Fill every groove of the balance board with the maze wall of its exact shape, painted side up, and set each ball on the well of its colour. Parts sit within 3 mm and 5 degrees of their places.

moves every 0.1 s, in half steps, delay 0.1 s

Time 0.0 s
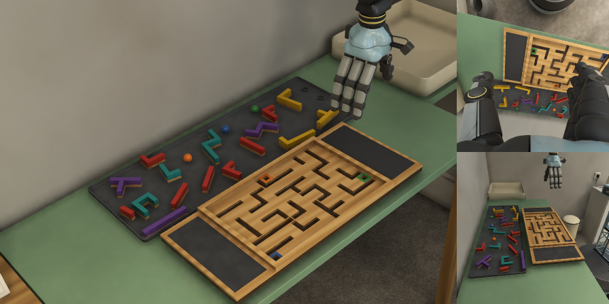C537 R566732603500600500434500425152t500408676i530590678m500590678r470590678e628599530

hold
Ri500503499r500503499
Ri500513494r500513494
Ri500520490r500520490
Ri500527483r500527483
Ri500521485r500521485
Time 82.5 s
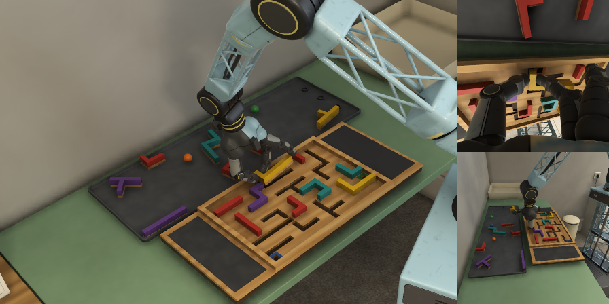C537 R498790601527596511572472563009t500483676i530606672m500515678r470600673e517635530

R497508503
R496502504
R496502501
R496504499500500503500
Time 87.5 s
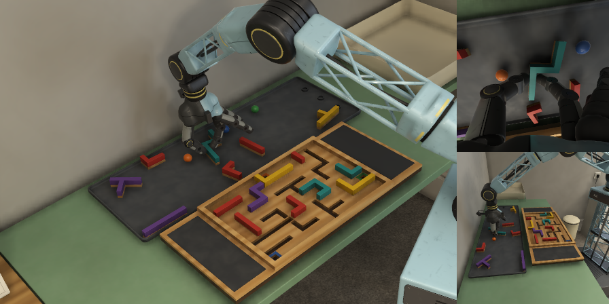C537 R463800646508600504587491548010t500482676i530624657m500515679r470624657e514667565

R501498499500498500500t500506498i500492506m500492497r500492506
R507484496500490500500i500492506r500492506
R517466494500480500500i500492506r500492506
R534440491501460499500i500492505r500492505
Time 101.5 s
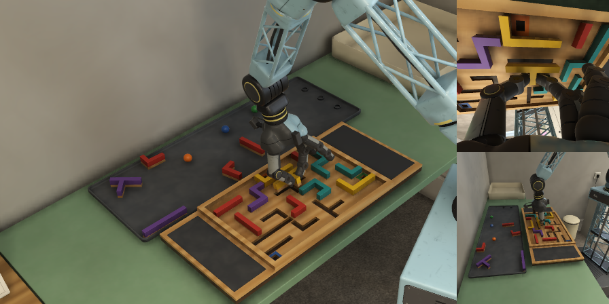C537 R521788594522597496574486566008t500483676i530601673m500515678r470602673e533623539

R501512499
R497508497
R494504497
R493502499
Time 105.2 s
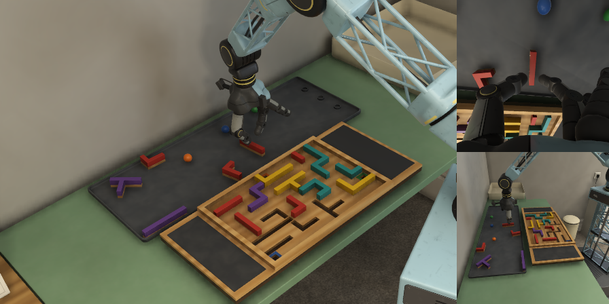C537 R495793647506600505568492573021t500477676i530625657m500521678r470619662e531645568

Rr500506495
hold
Rr500505496
Rr500503497
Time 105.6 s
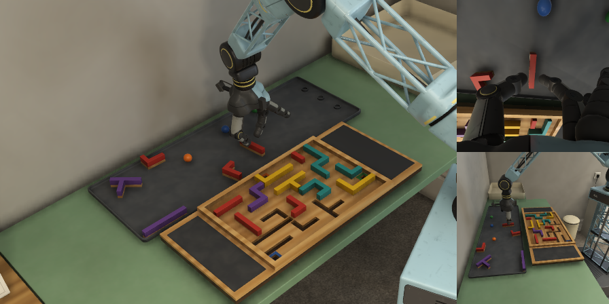C537 R495794648506600506568492573021t500477676i530625657m500521678r470622660e531646569

hold
hold
R499508501
R497518503
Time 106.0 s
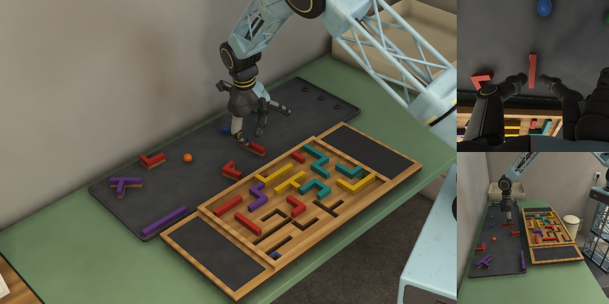C537 R495794648506600506568492573021t500477676i530625657m500521678r470624657e531646569

R497526503
R499524501t500502500m500499500
R500516500t500505500m500496500
R501510499
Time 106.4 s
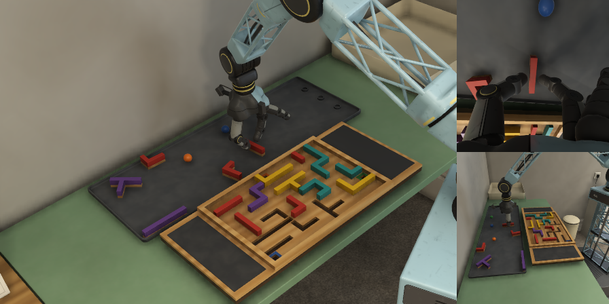C537 R495798648506600506568492573021t500477676i530625657m500521678r470625657e530649570

R503506500t500505500m500496500
Rt500505500m500495500
R500500500t500505500
Rt500501500m500499500
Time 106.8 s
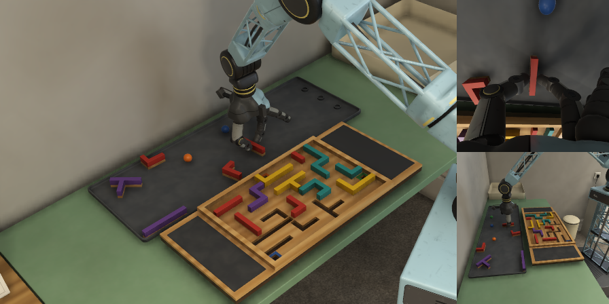C537 R495800648506600506568492573011t500483676i530625657m500517678r470625657e530650571

Rt500503498i500497503m500495497r500497503
Rt500504498i500493506m500492497r500493506
R501498499t500505498i500493506m500491497r500493506
R503484486501496499500i500492506r500492506
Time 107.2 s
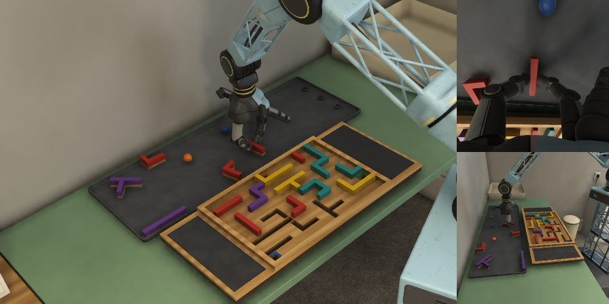C537 R495800648506600506568492573009t500484676i530622659m500516678r470622659e530650571

R504466467501488499500t500505498i500492506r500492506
R506440436501476496500i500492506m500493497r500492506
R510426409503464494500i500492505r500492505
R514436382503454494500i500493504r500493504
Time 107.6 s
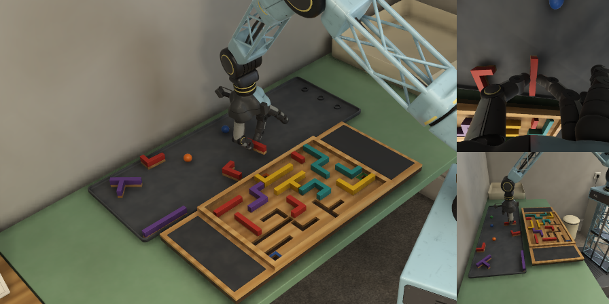C537 R496793641506600508562490578009t500484676i530613667m500516678r470612667e531642565

R518460367504448496500
R519484363506446494500i500494503m500493498r500494503
R519494360506446494500i500494503r500494503
R518498358506446494500
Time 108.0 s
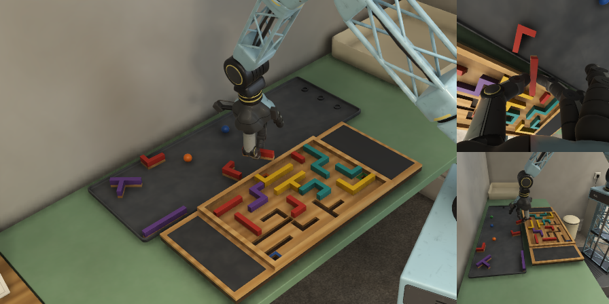C537 R499784616506599514530485594009t500484676i530605671m500516678r470605671e536625547

R519500363506446494500
R519500365504446496500
R518500370506448497500
R518500381504454499500e512470431
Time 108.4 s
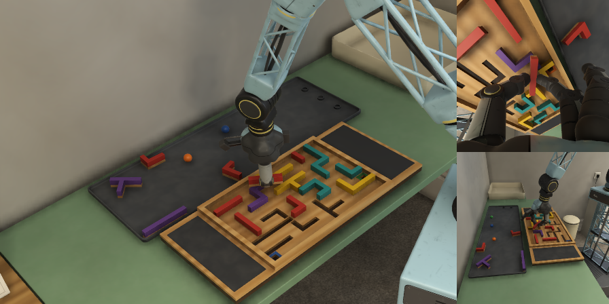C537 R503784587502598520491480598009t500484676i530600673m500516678r470600673e538615530

R516500392504458499500e509478433
R514500402504462499500e506482431
R513500409503464500500e503488428
R513500415503468500500e503490428
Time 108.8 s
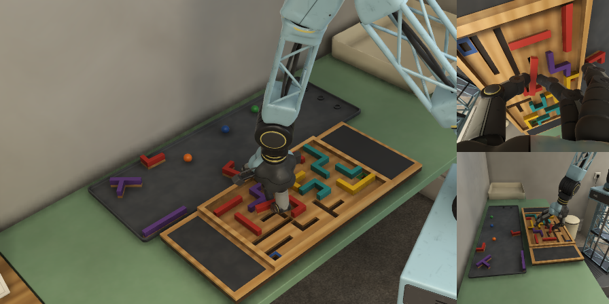C537 R506784564495597524461476589009t500484676i530600673m500516678r470600673e539610514

R512500422503470500500
R512500428503472500500
R510502438503476500500
R507506462501484501500
